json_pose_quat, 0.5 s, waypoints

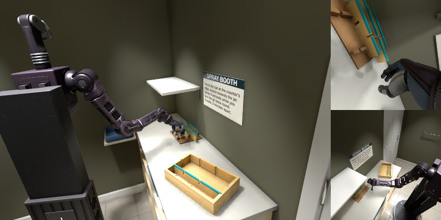R 265 -598 942, -41 -16 -90, 36 -93 0, 16, tips 12 25 104, 21 53 105, 6 54 105, -8 34 55, -18 32 50. Base. Camera -780 -506 1510, 94 -1 -34, -5 -99 -9
{"arm": {"position": [0.265, -0.598, 0.942], "rotation": [0.042, 0.958, 0.176, -0.221], "gripper": 0.016, "thumb": [0.012, 0.025, 0.104], "index": [0.021, 0.053, 0.105], "middle": [0.006, 0.054, 0.105], "ring": [-0.008, 0.034, 0.055], "little": [-0.018, 0.032, 0.050]}, "base": [0.000, 0.000, 0.000]}

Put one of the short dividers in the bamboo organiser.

{"arm": {"position": [0.266, -0.598, 0.942], "rotation": [0.043, 0.958, 0.176, -0.220], "thumb": [0.013, 0.025, 0.104]}, "base": [0.135, -0.006, -0.071]}
